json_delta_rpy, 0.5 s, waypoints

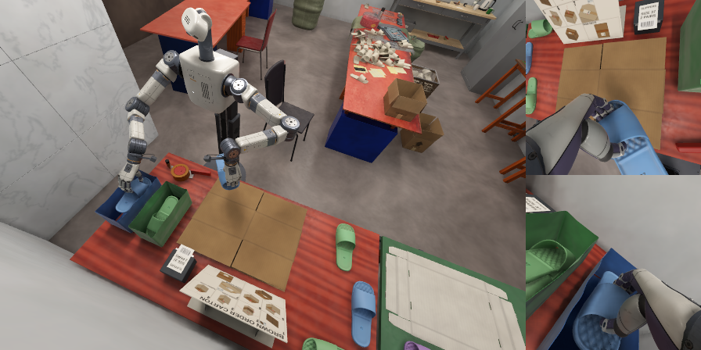R 692 -32 163, 13 2 -99, 98 14 13, 51, tips 15 13 125, 21 80 125, 4 79 124, -12 83 122, -27 80 109. L 434 378 272, -36 -41 -84, -55 -63 54, 50, tips 15 -16 124, 21 -83 125, 4 -78 125, -13 -85 121, -28 -79 109. Base. Camera 918 742 1141, -55 -20 -81, -47 87 11

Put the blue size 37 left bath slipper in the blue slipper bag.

{"right": {"position": {"x": -1.3, "y": 0.2, "z": -91.2}, "rotation": {"roll": 0.1, "pitch": -0.3, "yaw": 0.0}, "grip": 0.38, "thumb": {"thumb_x": -0.4, "thumb_y": 8.4, "thumb_z": -0.5}, "index": {"index_x": -0.3, "index_y": -5.1, "index_z": -0.5}, "middle": {"middle_x": 0.0, "middle_y": 0.1, "middle_z": 0.0}, "ring": {"ring_x": 0.2, "ring_y": -2.8, "ring_z": -0.1}, "little": {"little_x": 0.1, "little_y": -0.1, "little_z": 0.0}}, "left": {"position": {"x": -0.5, "y": -0.4, "z": 0.6}, "grip": 0.37, "thumb": {"thumb_x": 0.1, "thumb_y": -6.9, "thumb_z": -1.0}, "index": {"index_x": 0.0, "index_y": 7.6, "index_z": 0.0}, "middle": {"middle_x": 0.0, "middle_y": -0.9, "middle_z": 0.0}, "ring": {"ring_x": 0.0, "ring_y": 3.1, "ring_z": 0.0}, "little": {"little_x": 0.0, "little_y": 0.3, "little_z": 0.0}}}
